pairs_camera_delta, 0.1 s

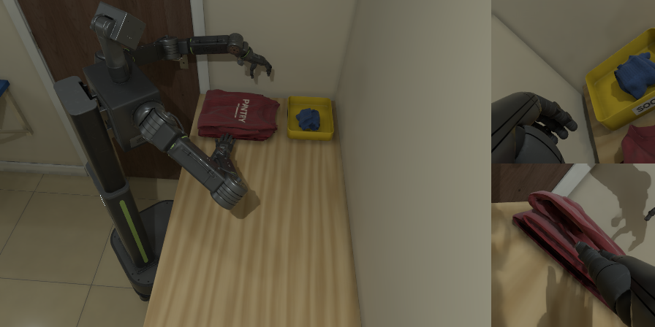R -98 -42 1674, 3 39 92, 11 -92 38, 25, tips 46 87 63, 22 121 81, 4 129 85, -15 121 82, -33 101 74. L 69 -411 1761, 9 63 77, -98 18 -3, 61, tips 13 -2 104, 18 -76 106, 3 -76 105, -11 -77 103, -23 -78 91. Base. Camera 1265, 1 -65 -76

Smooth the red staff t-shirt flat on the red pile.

R: position x=+3 y=+1 z=-1 rotation rx=+0.0 ry=+0.2 rz=+0.0 thumb thumb_x=+0 thumb_y=+1 thumb_z=-1 index index_x=+0 index_y=-1 index_z=+0 middle middle_x=+0 middle_y=+0 middle_z=+0 ring ring_x=+0 ring_y=+1 ring_z=+0 little little_x=+0 little_y=+2 little_z=-3 | L: position x=+0 y=+0 z=+0 rotation rx=-0.1 ry=+0.0 rz=+0.0 grip=+1 thumb thumb_x=+0 thumb_y=-1 thumb_z=+0 index index_x=+0 index_y=+0 index_z=+0 middle middle_x=+0 middle_y=+0 middle_z=+0 ring ring_x=+0 ring_y=+1 ring_z=+0 little little_x=+0 little_y=+0 little_z=+0 | base forward=+0 left=+0 turn_left=+0.0
